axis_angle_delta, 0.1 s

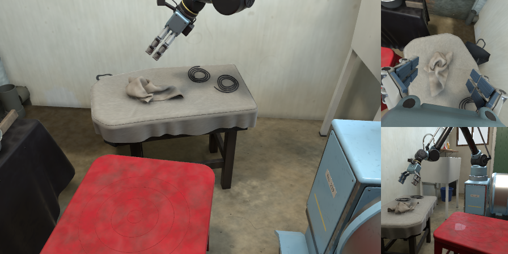R 646 712 662, 9 62 -78, 99 -14 0, 120. Camera -347 513 1084, 80 7 -60, 9 -100 0

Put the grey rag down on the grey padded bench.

position: 0.0 -0.1 0.5; rotation: 0.97 -0.10 -0.22 0.2
